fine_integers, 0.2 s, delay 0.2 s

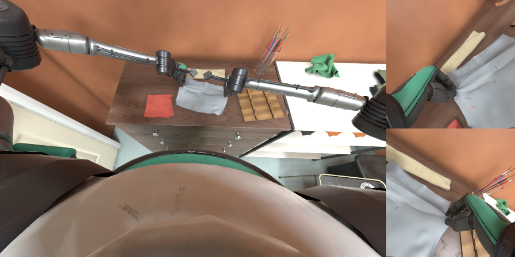R 484 -112 206, 0 0 -100, 98 -21 0, 0, tips 15 39 125, 21 54 126, 4 52 126, -12 47 122, -28 49 109. L 527 109 204, -1 1 -100, -98 21 1, 0, tips 14 -37 125, 21 -51 126, 4 -50 126, -13 -47 122, -28 -49 109. Base. Head 6 66. Camera 72 6 720, 38 4 -92, 10 -99 0
48386,-11175,20562,24450,19710,-39,0,1536,3852,12494,2128,5414,12588,407,5193,12556,-1226,4693,12175,-2757,4911,10868,52725,10913,20396,19694,-24398,-217,0,1435,-3749,12520,2075,-5118,12571,365,-4977,12552,-1274,-4655,12195,-2776,-4892,10939,0,0,0,1004,11491

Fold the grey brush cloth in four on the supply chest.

48360,-11139,20978,24366,19826,-47,0,1634,5234,12022,2048,4592,12278,436,4789,12376,-1224,4743,12171,-2755,4916,10868,52589,10954,20632,19800,-24304,-227,0,1555,-5061,12114,2007,-4338,12336,397,-4695,12424,-1273,-4648,12195,-2769,-4888,10939,3,5,1,1001,11490
